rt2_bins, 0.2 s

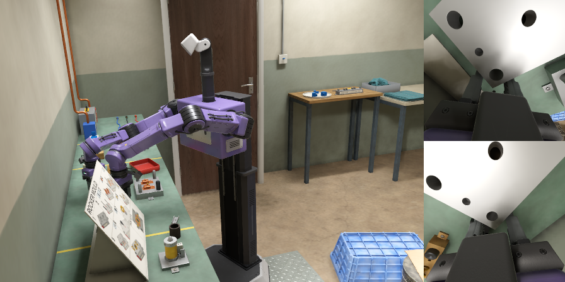R 636 -127 41, -1 -2 -100, 94 35 -1, 42. L 603 66 42, -1 1 -100, -93 -36 0, 42. Base. Camera 1205 1410 755, -60 -74 -31, -77 64 -4

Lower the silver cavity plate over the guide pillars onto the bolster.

0 119 128 148 128 128 128 152 119 128 147 128 128 129 153 128 128 128
